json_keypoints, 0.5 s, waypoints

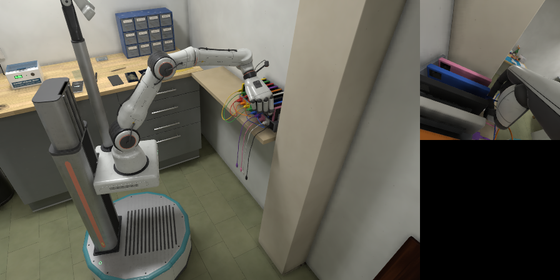R 741 38 978, 18 -9 -98, 15 -98 12, 0, tips 23 54 153, 26 76 156, 9 64 89, -14 61 79, -32 59 72. Base. Camera 271 -1059 1728, 13 78 -61, 98 -18 -1
{"arm": {"points": [719.5, 49.3, 1095.7, 739.6, 47.9, 977.0, 742.6, 28.3, 979.4], "thumb": [23.2, 54.1, 153.1], "index": [26.4, 76.3, 155.8], "middle": [9.3, 63.9, 88.9], "ring": [-14.4, 60.8, 79.3], "little": [-31.6, 59.4, 71.9]}, "base": [0.0, 0.0, 0.000]}

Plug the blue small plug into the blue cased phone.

{"arm": {"points": [718.2, 48.8, 1096.6, 737.9, 47.2, 977.8, 740.9, 27.6, 980.3], "thumb": [23.6, 52.2, 153.4], "index": [26.4, 77.4, 155.9], "middle": [9.3, 63.9, 88.8], "ring": [-14.8, 60.6, 79.8], "little": [-31.1, 59.3, 71.8]}, "base": [0.1, 0.1, 0.000]}
